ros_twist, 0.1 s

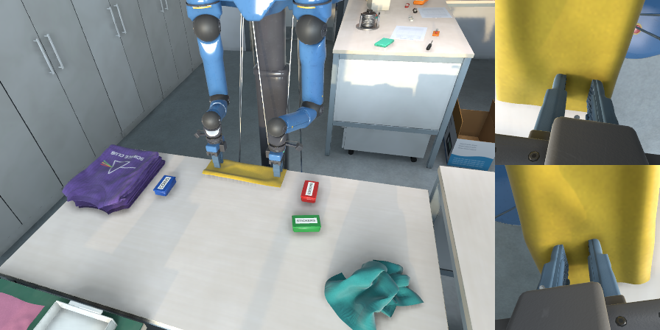R 334 -133 814, 0 0 -100, 100 0 0, 24. L 332 141 815, 0 0 -100, -100 0 0, 25. Base. Camera 1349 424 1713, -72 -30 -63, -32 94 -8

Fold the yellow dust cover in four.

right_twist: {linear: {x: 0.032, y: 0.001, z: 0.000}, angular: {x: 0.00, y: 0.00, z: 0.00}}
right_gripper: {position: 0.024}
left_twist: {linear: {x: 0.028, y: 0.000, z: 0.000}, angular: {x: 0.00, y: 0.00, z: 0.00}}
left_gripper: {position: 0.025}
cmd_vel: {linear: {x: 0.000, y: 0.000}, angular: {z: 0.00}}
